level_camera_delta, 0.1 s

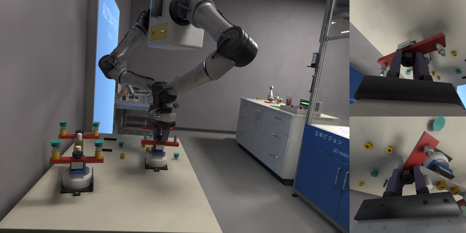R -58 273 1277, -1 100 0, 71 0 -71, 27. L -29 271 1018, 0 100 0, -86 0 50, 27. Base. Camera 439, 2 18 98, 100 -10 0

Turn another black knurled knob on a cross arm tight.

R499500500500500500473 L499501499500502500515 B500500500
